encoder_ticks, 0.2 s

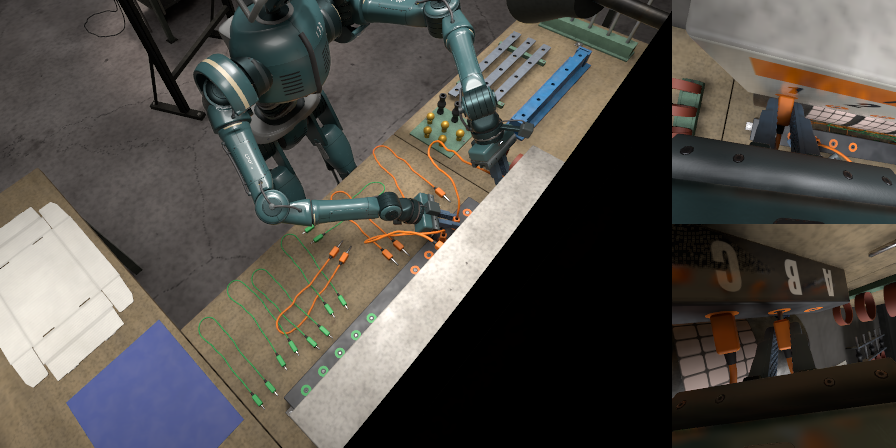R joints 57 22 -76 74 -133 22 15, 627 21 79, 62 62 -49, -71 70 -1, 15. L joints 102 12 -104 57 -96 65 -132, 688 86 267, 52 0 -86, 0 -100 0, 15. Torso joints 395. Base. Camera 872 -578 1134, -40 31 -86, 72 68 -9
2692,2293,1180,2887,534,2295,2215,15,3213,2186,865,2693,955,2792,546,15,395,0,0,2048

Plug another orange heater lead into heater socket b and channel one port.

2696,2296,1186,2899,539,2314,2216,0,3220,2201,860,2728,942,2786,573,0,394,0,0,2048
